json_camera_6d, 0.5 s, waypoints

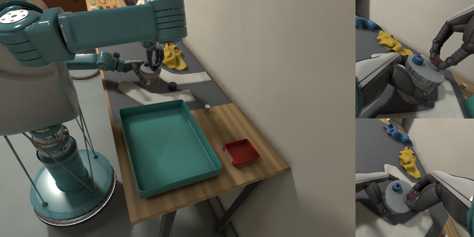R -108 -251 921, -12 70 70, 54 -55 64, 20, tips 15 28 124, 21 63 126, 4 63 125. L -136 -210 983, 77 64 2, -47 58 -66, 86, tips 16 6 125, 22 -94 125, 5 -96 125. Base. Camera 600, 11 -70 -70
{"right": {"position": [-0.108, -0.251, 0.921], "rotation": [-0.832, -0.455, 0.319, 0.543, -0.547, 0.637], "gripper": 0.020, "thumb": [0.015, 0.028, 0.124], "index": [0.021, 0.063, 0.126], "middle": [0.004, 0.063, 0.125]}, "left": {"position": [-0.136, -0.210, 0.983], "rotation": [0.431, -0.498, -0.752, -0.475, 0.583, -0.659], "gripper": 0.086, "thumb": [0.016, 0.006, 0.125], "index": [0.022, -0.094, 0.125], "middle": [0.005, -0.096, 0.125]}, "base": [0.000, 0.000, 0.000]}

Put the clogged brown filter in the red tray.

{"right": {"position": [-0.105, -0.258, 0.912], "rotation": [-0.832, -0.455, 0.319, 0.543, -0.547, 0.637], "gripper": 0.003, "thumb": [0.016, 0.036, 0.122], "index": [0.021, 0.057, 0.124], "middle": [0.004, 0.061, 0.124]}, "left": {"position": [-0.136, -0.210, 0.984], "rotation": [0.431, -0.497, -0.753, -0.474, 0.585, -0.658], "gripper": 0.071, "thumb": [0.015, -0.027, 0.127], "index": [0.020, -0.067, 0.124], "middle": [0.005, -0.080, 0.124]}, "base": [0.000, 0.000, 0.000]}
